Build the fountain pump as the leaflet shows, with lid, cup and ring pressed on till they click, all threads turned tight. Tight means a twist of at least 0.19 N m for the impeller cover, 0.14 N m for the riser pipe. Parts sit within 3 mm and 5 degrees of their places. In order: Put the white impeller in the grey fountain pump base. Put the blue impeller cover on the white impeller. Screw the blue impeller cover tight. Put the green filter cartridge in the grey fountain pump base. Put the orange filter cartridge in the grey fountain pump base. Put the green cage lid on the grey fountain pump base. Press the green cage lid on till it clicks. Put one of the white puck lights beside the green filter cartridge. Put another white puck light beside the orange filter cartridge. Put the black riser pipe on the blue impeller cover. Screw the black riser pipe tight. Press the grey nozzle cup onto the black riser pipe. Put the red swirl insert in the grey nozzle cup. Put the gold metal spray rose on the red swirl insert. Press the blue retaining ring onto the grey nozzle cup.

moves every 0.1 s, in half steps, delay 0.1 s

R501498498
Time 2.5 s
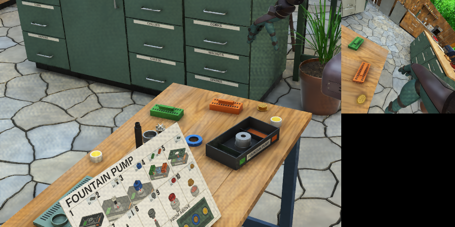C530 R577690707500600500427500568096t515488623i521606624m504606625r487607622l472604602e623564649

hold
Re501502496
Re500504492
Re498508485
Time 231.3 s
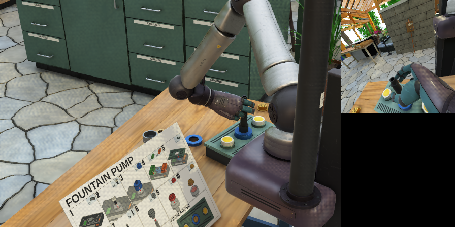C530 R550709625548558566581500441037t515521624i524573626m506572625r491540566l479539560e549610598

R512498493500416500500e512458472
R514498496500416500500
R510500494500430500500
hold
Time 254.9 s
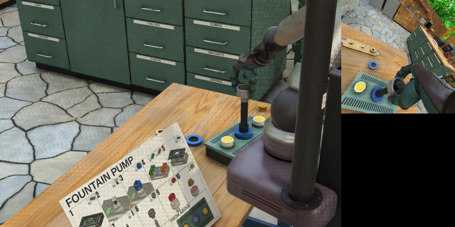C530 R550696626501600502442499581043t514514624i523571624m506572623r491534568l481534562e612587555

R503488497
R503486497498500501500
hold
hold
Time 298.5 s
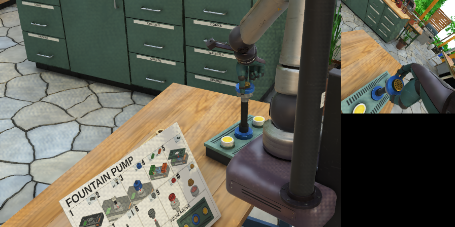C530 R551692626500600500537500593050t515515624i525580625m507580625r491534568l481534561e577573551

R501528498
R501530498
R501528498498500499500
hold
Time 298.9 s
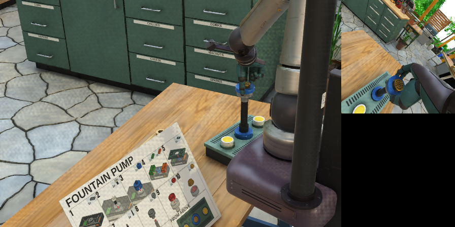C530 R551692626500600501537499593050t515514624i525579625m507579624r491534568l481534561e577574552

R501526496
hold
hold
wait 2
R501506496
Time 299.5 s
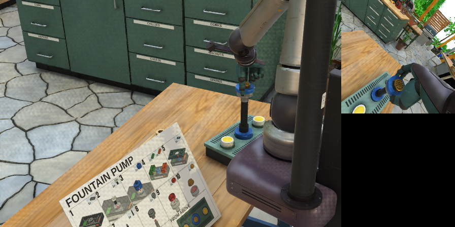C530 R551693626500600502537498593050t514514624i525579625m507579624r491534568l481534561e577574553

R501490496
R501488498
hold
hold
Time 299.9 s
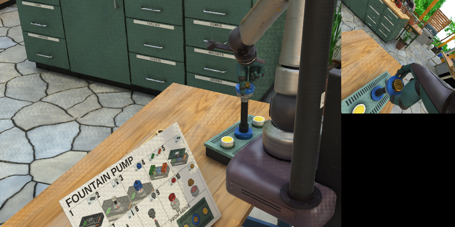C530 R551692626500600500537500593050t515514624i525579625m507579625r491534568l481534561e576574551

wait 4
Rt503531492i498484497m500485496l500500501
Rt500501500i500499500m500499500l500501500
Rt500498500i500502500m500502500l501500500
Rt500497499i500504500m500504500l501500500
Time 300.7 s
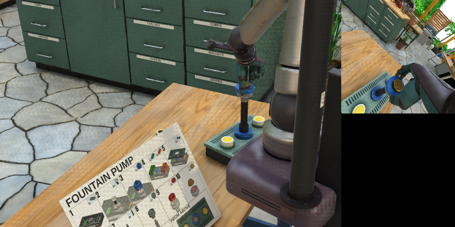C530 R551691626500600500537499593053t514512624i525580625m507580625r491533567l481534561e576573551

Rt501489499i500510500m500510500r500502500l500501500
R501500496t501485499i499516500m500516500l499503499
Rt500491500i499509500m500510500r500504498l500502500
Rt500499501i499500500m500501500r500504499l499503498
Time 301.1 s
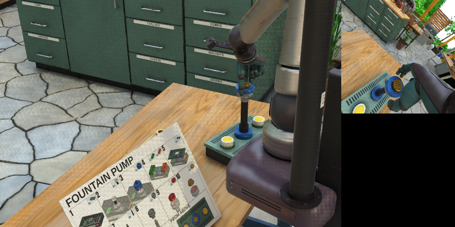C530 R551691626500600500537500593079t515500623i525594625m507593625r491535567l480536561e576573550

R501492498t500504501m500496500r500502500
R501480498r499502500l499502499
R502456501r499502500
R502428499t500501500l500501501
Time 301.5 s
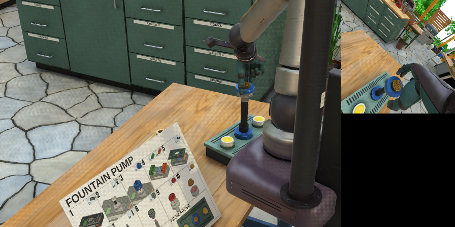C530 R551689625500600500537500593074t515502624i524591625m507591625r490539566l479538559e576573549

R502406499
R501392498
R499400498
R498420499
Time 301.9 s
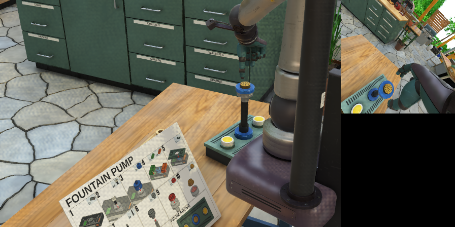C530 R551673625500600500537500593073t515503624i524591625m507591625r490540566l479539560e572570535

R500448500
R502472501
hold
hold
